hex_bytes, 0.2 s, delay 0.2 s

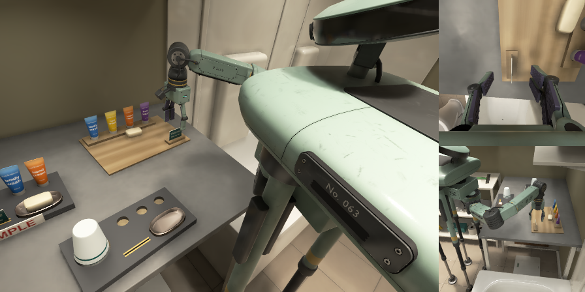R -98 474 782, 0 100 0, -73 0 69, 71. Base. Camera 1408, 8 58 81, 99 -14 0

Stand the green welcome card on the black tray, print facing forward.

7FE8008A7800800800BEB800800800
